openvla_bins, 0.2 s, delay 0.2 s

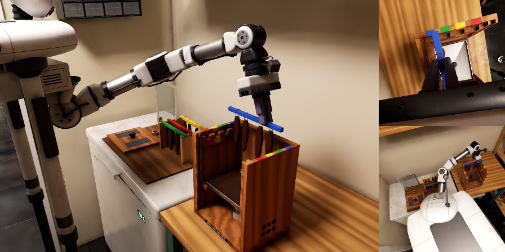R 207 -19 827, 20 98 8, -84 21 -49, 11. Base. Camera 1504, -3 -92 -38

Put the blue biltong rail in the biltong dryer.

128 129 128 128 128 128 0 128 128 128
